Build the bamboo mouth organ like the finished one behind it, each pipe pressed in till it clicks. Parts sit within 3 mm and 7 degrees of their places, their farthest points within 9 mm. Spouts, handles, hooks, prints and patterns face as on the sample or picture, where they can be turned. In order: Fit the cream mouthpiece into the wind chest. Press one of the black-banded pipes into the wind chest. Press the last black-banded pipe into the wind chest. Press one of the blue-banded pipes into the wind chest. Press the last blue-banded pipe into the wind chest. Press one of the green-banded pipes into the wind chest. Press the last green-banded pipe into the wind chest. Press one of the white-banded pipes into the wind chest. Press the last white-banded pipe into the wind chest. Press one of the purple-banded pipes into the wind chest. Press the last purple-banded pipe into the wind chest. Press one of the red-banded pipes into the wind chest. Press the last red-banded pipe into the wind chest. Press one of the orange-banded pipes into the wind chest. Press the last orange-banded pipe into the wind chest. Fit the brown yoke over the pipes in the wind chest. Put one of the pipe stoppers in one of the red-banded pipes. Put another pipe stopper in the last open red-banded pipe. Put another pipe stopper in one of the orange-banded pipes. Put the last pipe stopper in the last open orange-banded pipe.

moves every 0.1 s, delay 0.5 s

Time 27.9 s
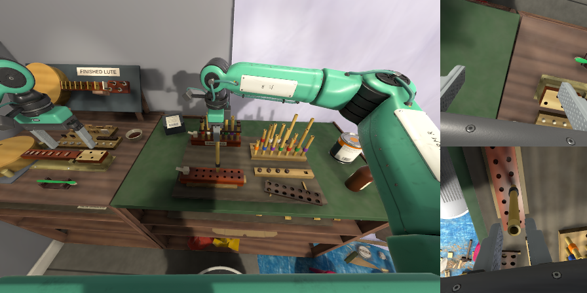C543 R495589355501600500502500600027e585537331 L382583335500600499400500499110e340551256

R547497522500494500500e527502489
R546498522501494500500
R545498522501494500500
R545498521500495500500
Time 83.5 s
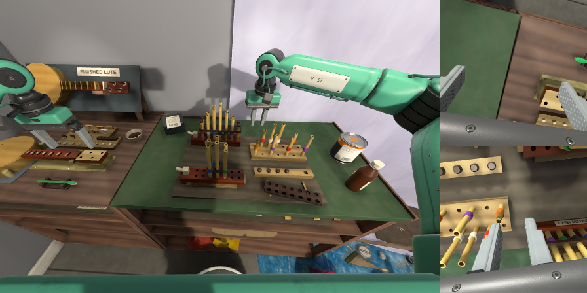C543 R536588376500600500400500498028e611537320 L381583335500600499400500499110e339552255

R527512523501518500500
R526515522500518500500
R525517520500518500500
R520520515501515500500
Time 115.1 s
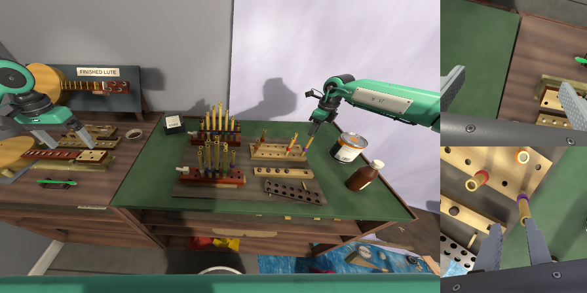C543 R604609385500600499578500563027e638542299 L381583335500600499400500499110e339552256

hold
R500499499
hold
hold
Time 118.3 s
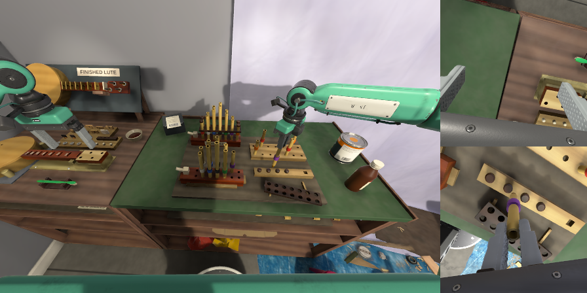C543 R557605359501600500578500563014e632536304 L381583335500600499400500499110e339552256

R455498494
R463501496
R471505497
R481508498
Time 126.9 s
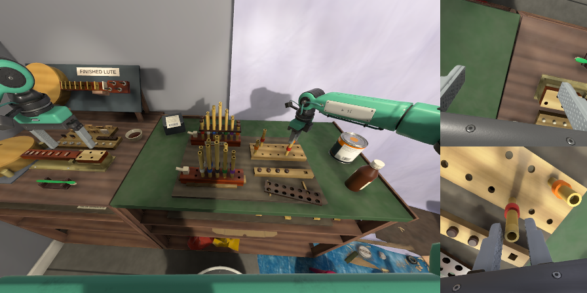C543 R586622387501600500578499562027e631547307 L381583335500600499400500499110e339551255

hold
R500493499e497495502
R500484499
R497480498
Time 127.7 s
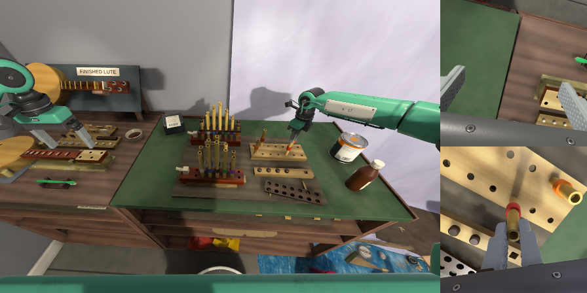C543 R585620387501600500578499562014e631546307 L381582335500600499400500499110e339551255

R451490489500490500500
R449490489500489500500e477493518
R448491489500490501500e475491518
R448491490500490501500
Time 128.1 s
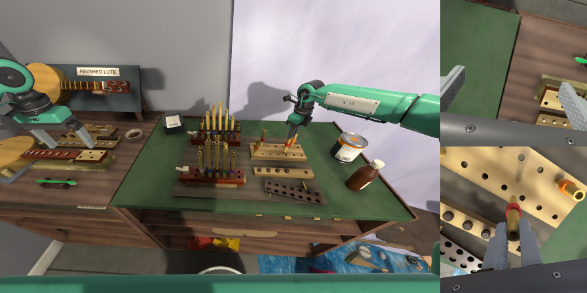C543 R579613385501600500577499564014e630543308 L381582335500600499400500499110e339551256

R449492490500490500500
R450492489500490500500
R449492489500489501500
R449491490500489501500
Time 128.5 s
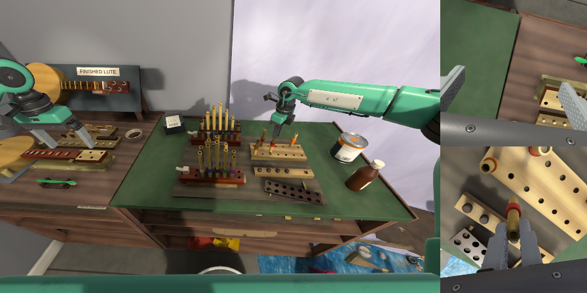C543 R558609381501600500566499575014e623540313 L381583335500600499400500499110e339552256

R449491490500490500500e463494516
R450491490500490500500e461493515
R450491490500490501500
R450492490500490501500
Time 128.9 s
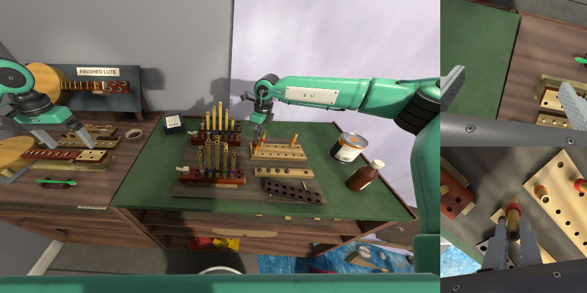C543 R535606377501600500554499584014e611537321 L381583335500600499400500499110e339551255

R450492490500490500500
R450493489500490500500
R449493488500490501500
R453496487500490501500
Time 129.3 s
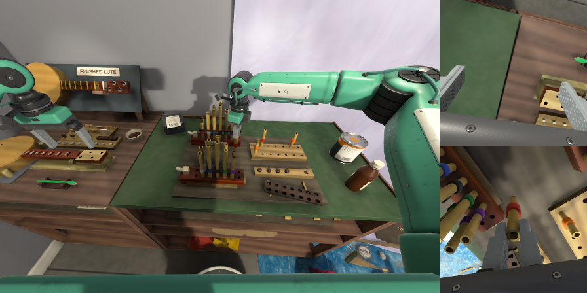C543 R512603372501600500540500592014e596535327 L382583335500600499400500499110e340552255

R459499486501491500500
R469504484501493500500
R479510482500494501500
R490517482e491505501
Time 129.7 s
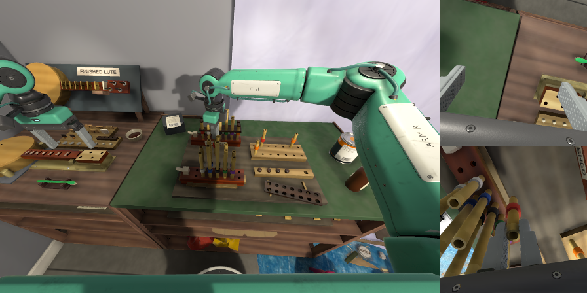C543 R490600368501600499525500597014e578534332 L382583335500600499400500499110e340551255

R497523484e497507501
R501522489e498510502
R502517495e499510502
R501509498e497509502
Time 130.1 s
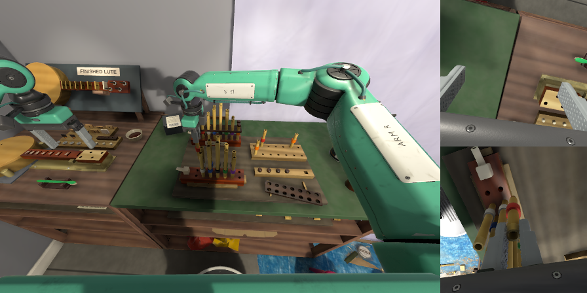C543 R473601362501600500513500599014e563535333 L382583335500600499400500499110e340551256

Re497505501
hold
hold
hold
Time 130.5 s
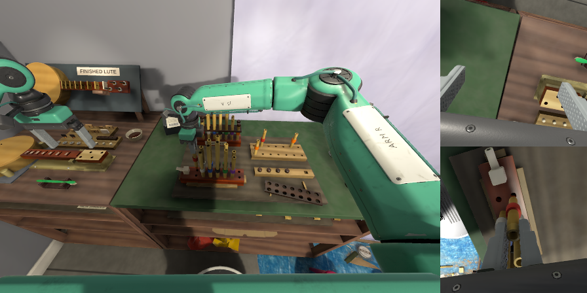C543 R471610356500600500511500599014e561537334 L382582335500600499400500499110e340551256

R502500500
R502501500
R501502500
R501502499
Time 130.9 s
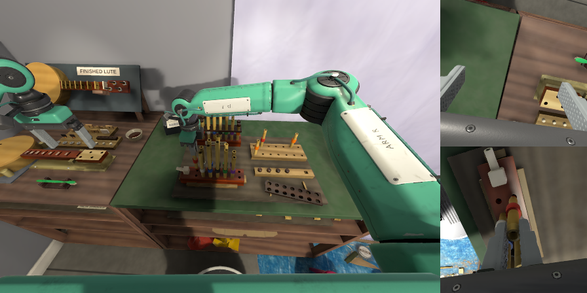C543 R471611356500600500511500599014e561539334 L382583335500600499400500499110e340551256

R501503499
R501504499
R501505499
hold
hold
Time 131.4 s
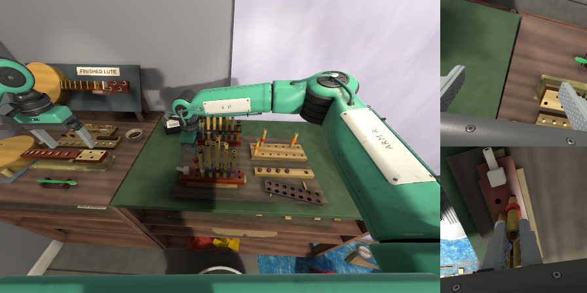C543 R471612357500600500511500599014e561539334 L382583335500600499400500499110e340551256

hold
R501502498501500500500
R501505498
R501508498501500500500
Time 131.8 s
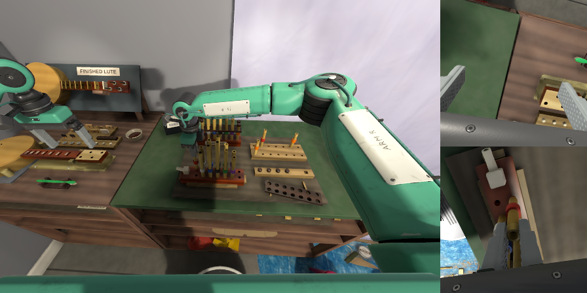C543 R471614357500600499511500599014e561540334 L382583335500600499400500499110e340551256

R501510499
R502513499
R501518499
R501519499
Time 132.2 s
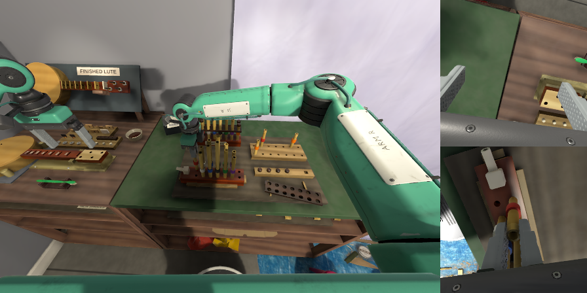C543 R471615356500600500511500599014e560541335 L382583335500600499400500499110e340551256

R502517499
R502510499
R502503499
R502501499
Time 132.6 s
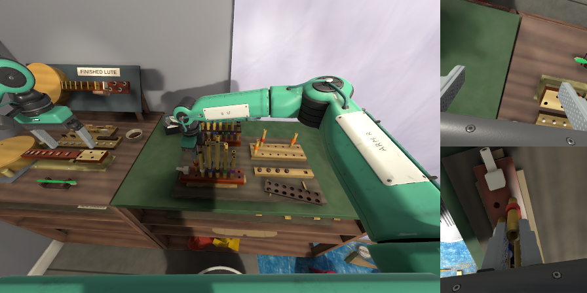C543 R471617357500600501512499599014e560542336 L382582335500600499400500499110e340552257

hold
hold
hold
R501499499500500500500
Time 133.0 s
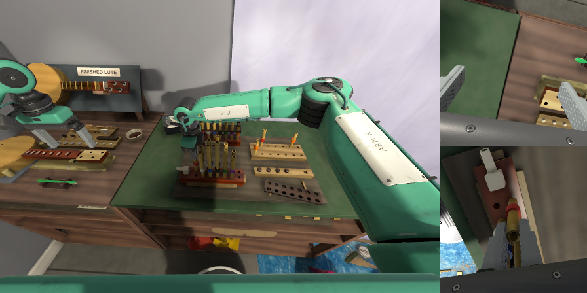C543 R471617357500600501512499599014e560542335 L382583336500600499400500499110e340551257

hold
hold
hold
R501499499500500500513
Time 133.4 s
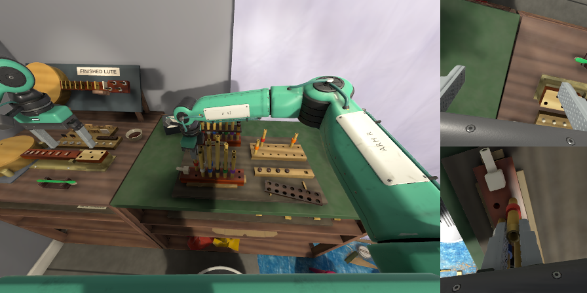C543 R471617357500600501511499599014e561542335 L382582335500600499400500499110e340551256

hold
R502500499
hold
hold
R501498499
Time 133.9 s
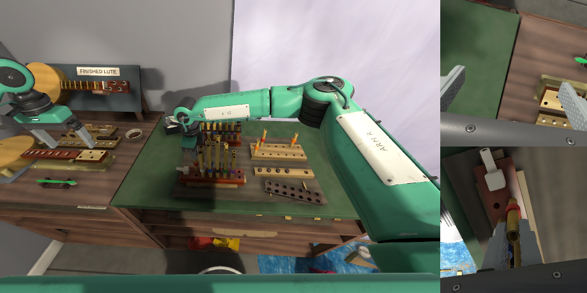C543 R471617356500600501511499599014e561542335 L382582335500600499400500499110e340551256

R501497499
R501490498
R501483498
R500475501
R500471504
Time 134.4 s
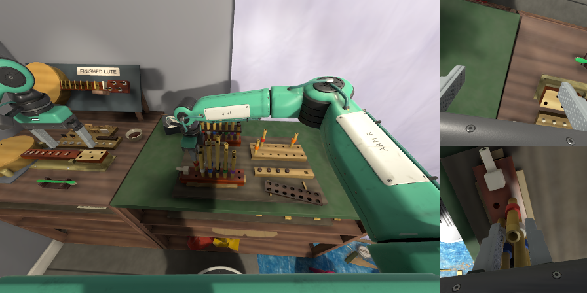C543 R472618356500600500511500599027e561542335 L382582335500600499400500499110e340551256

R503470509500499499500
R507472513
R516479517500499500500
R526487519
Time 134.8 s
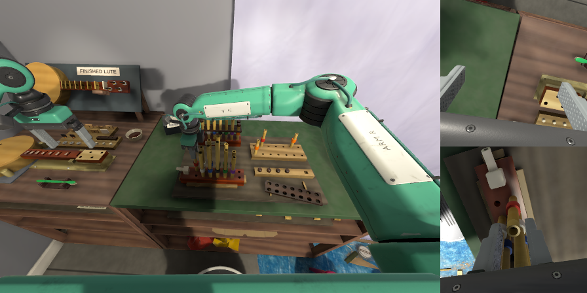C543 R472614356500600501512499599027e561540334 L382583335500600499400500499110e340551256

R536495521500499500500
R544500522500498500500
R548505523
R548507522500498500500
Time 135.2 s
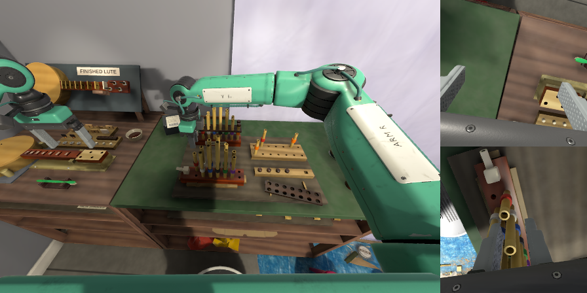C543 R472602361501600501511499599027e561535333 L382583335500600499400500499110e340551256

R548508521
R548507521500499500500e527505495
R549507521500499500500
R549507521500498499500
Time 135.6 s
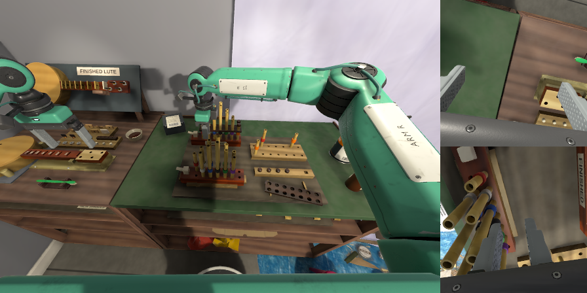C543 R486599370501600500509500600027e572535333 L382583335500600499400500499110e340551256

R548508520
R548508521501499500500
R548508521501498500500
R548507520500498500500
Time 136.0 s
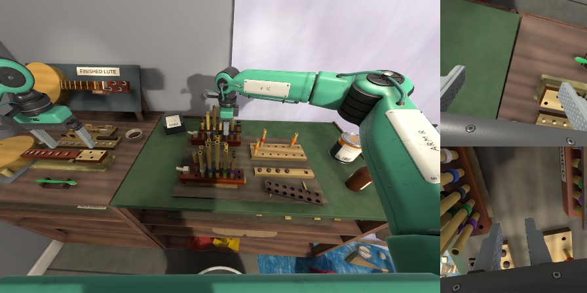C543 R507602381500600500507500600027e586538331 L382583335500600499400500499110e340551255

R546508520
R544510519
R536513515
R528515511
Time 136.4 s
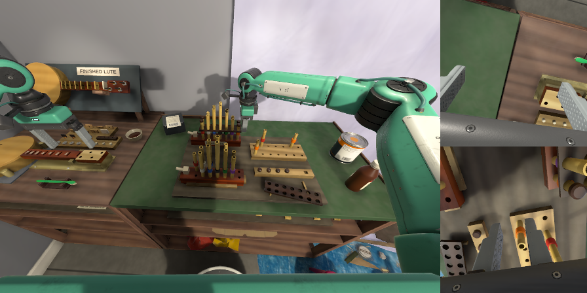C543 R527606390501600500504500600027e597541328 L382583335500600499400500499110e340551255

R517517506
R507518502e497508502
R502516500e495505503
R500514499
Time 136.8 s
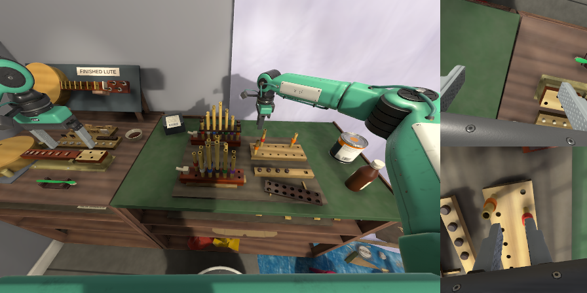C543 R547610400501600500502500600027e604545326 L382583335500600499400500499110e339551255

R500509498
R501503498
hold
R501499499
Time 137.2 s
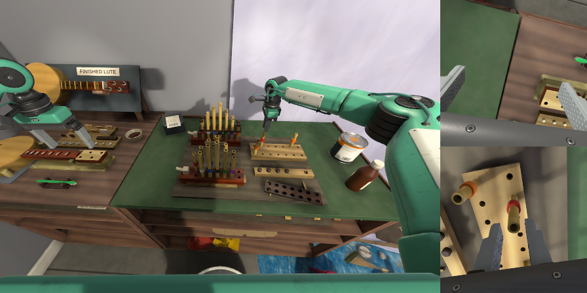C543 R555618404501600500502500600027e605549326 L381582335500600499400500499110e339551255

R501499499500500500473
hold
hold
hold
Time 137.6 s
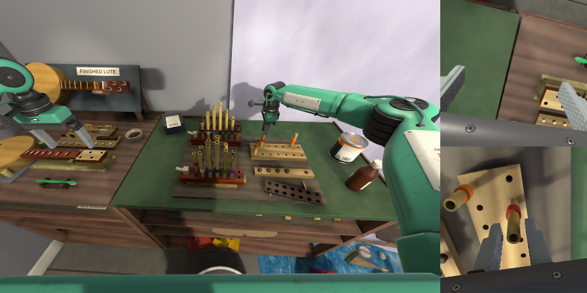C543 R555622403501600500502500600027e605550326 L381582335500600499400500499110e339551255

hold
hold
hold
R500492498
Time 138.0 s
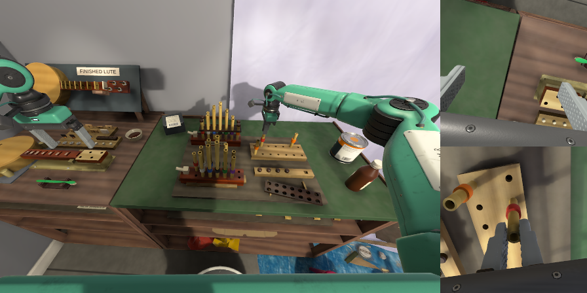C543 R555622404501600500502500600014e605550326 L381582335500600499400500499110e339551255

R500483498
R497478497
R493478494
R482476489500498500500
R471473483500496500500
R463471479500493500500
R459472477500492500500
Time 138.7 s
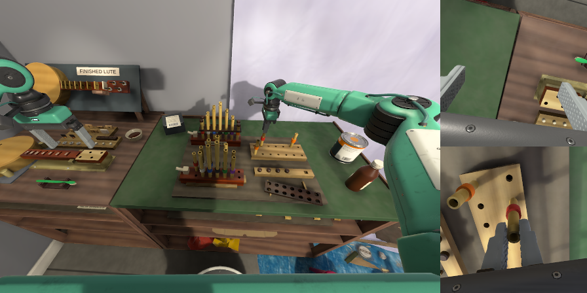C543 R555619403501600500502500600014e605549326 L381582335500600499400500499110e339551255

R458472477500491500500
R458472477499491500500
R459472477500491501500
R459473476500491501500e478483504
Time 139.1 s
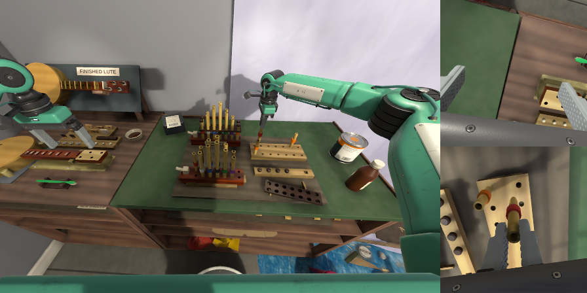C543 R547609399501600500499500600014e604543325 L381582335500600499400500499110e339551255

R458472476500491500500
R458472476500491500500
R458473475500491500500
R459475474500491500500
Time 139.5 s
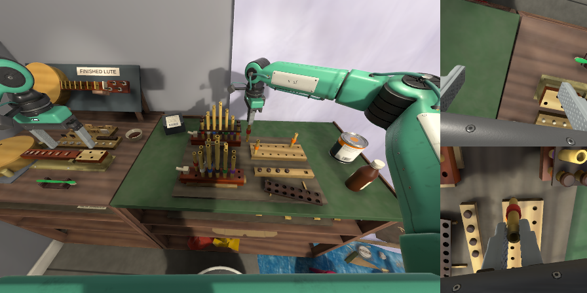C543 R528596390501600500486500599014e598537327 L382582335500600499400500499110e340551255

R458476473500491501500
R458478472499491501500
R459481470499491500500
R459486468500491500500
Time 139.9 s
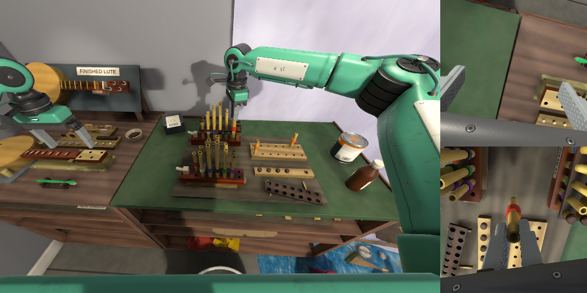C543 R510584380501600500473500596014e588529328 L382582335500600499400500499110e340551256

R463493467500491500500
R468501468500492501500
R477511475500494501500e483502501
R486520481500494500500
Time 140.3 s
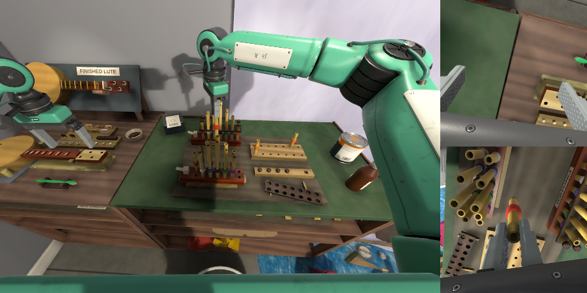C543 R491574368501600500460500592014e576524329 L382582335500600499400500499110e340551256

R494532488500494500500
R499544493500493501500
R502550496500492501500
R503551498500491500500
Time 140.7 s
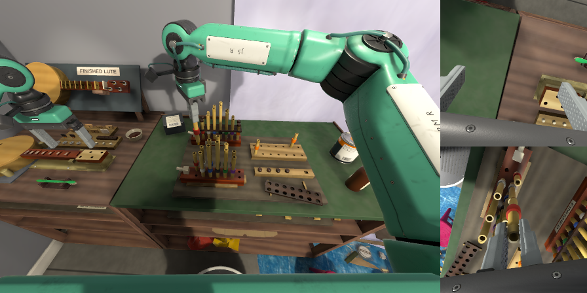C543 R475571355501600500448500586014e565521329 L382582335500600499400500499110e340551256

R502545499500492500500
R501538499500495500500
R501528498
R501520498500499500500
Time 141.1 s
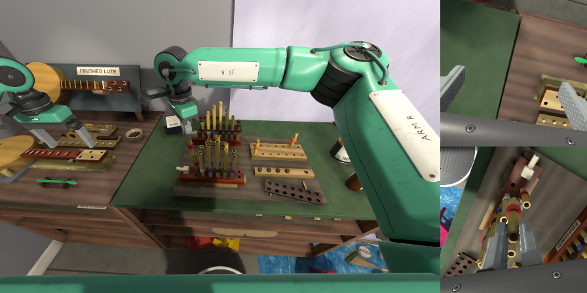C543 R470585349501600500440500580014e562527331 L382582335500600499400500499110e340551256

R502510499
hold
R501499499
hold
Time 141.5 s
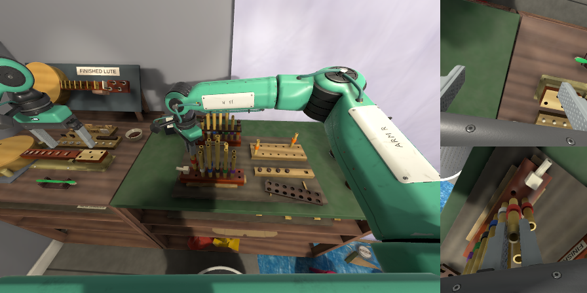C543 R471605349501600500432501573014e562538334 L382582335500600499400500499110e340551256

hold
hold
R501499499
R500501499
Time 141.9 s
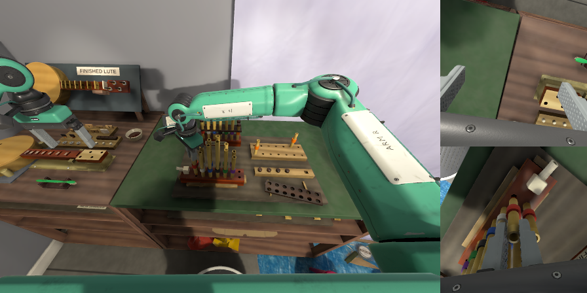C543 R471611348501600500431501572014e562541335 L382582335500600499400500499110e340551256

R500502499
R500503499e497499500
R501503499
R501503499
R502505499
R502504499
hold
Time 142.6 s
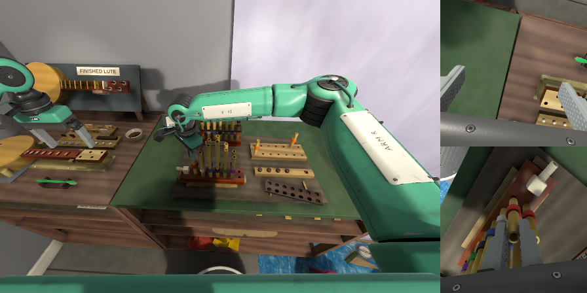C543 R470612349501600500431501572014e561541335 L382582335500600499400500499110e340551256

hold
hold
R501502499501500501500
R502505499
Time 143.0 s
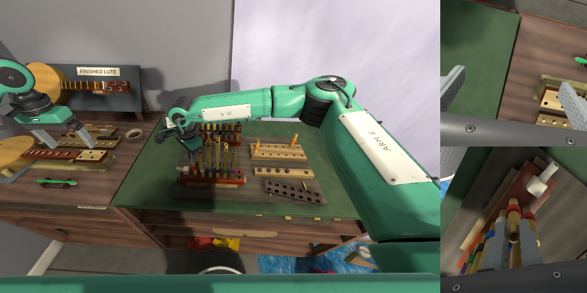C543 R470614349501600500431501572014e561542335 L382583335500600499400500499110e340551256

R502508499
R501510499500500501500
R501513499
R501518499
R501519500
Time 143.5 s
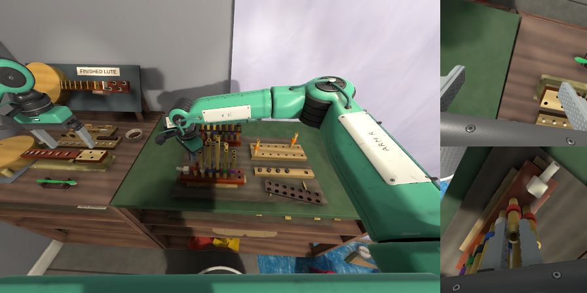C543 R470615349500600500431500572014e561542335 L382583335500600499400500499110e340551256

R501517500
R501509499
R501502499
R501500499
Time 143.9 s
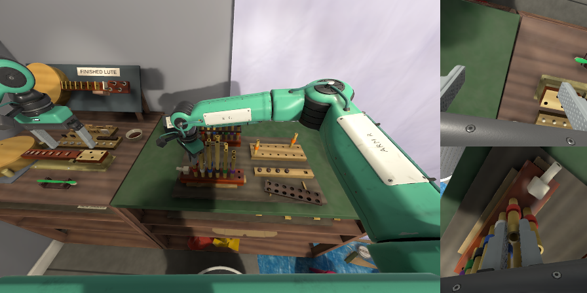C543 R470617349500600501431499573014e561544336 L382583335500600499400500499110e340551256

hold
hold
hold
R501500499500500500513
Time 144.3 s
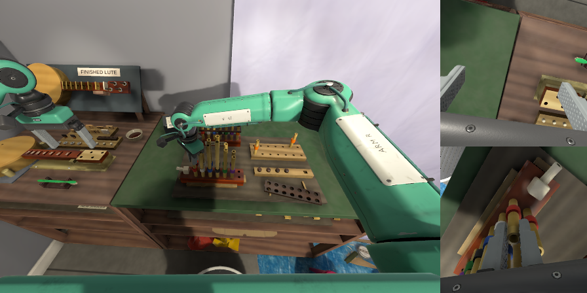C543 R470618349500600500431499573014e561544336 L382583336500600499400500499110e340552257

hold
R501499499
hold
R501498499
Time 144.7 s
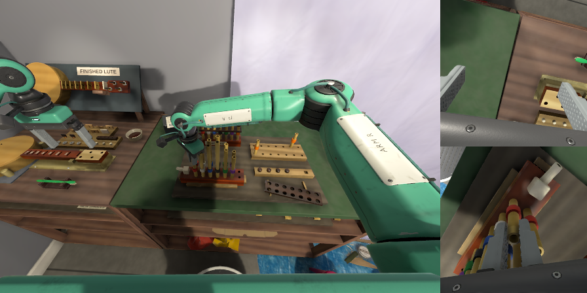C543 R471618349500600500431500573014e562544335 L382582335500600499400500499110e340551256

R501497499
R501496499
R501489499
R501482499
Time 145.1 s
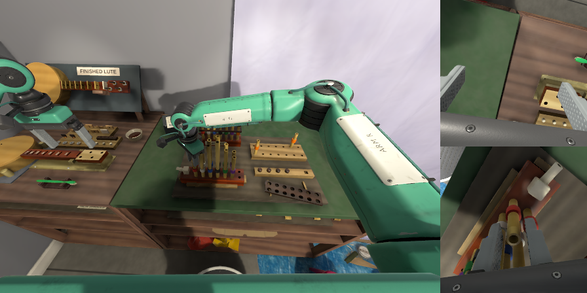C543 R471618348500600500431500573027e562544335 L382583335500600499400500499110e340551256

R499476501501502500500
R497473504500504500500
R496473511500508500500
R499476517500511500500
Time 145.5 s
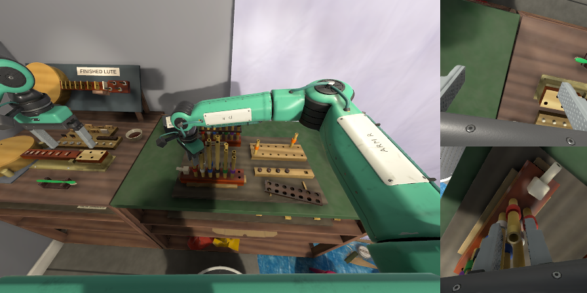C543 R471617349500600500431500573027e562544335 L382583335500600499400500499110e340551256

R508480522500512500500
R519484525500513500500
R531490527500515500500
R539496527500517500500
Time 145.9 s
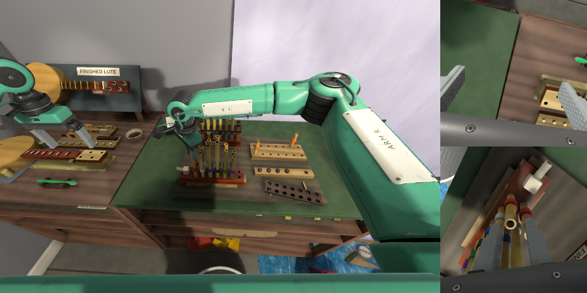C543 R470608350500600501433499575027e561539334 L382583335500600499400500499110e340551256

R543501524501517500500
R545503521501517500500
R546506518500518500500e529501496
R546508516500518500500
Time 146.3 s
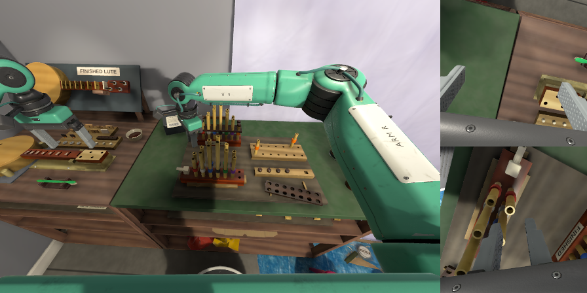C543 R473599359500600500448500585027e563535333 L382583335500600499400500499110e340551256

R547509515500518500500
R547510514500517500500
R547511513500517500500
R547513513500518500500
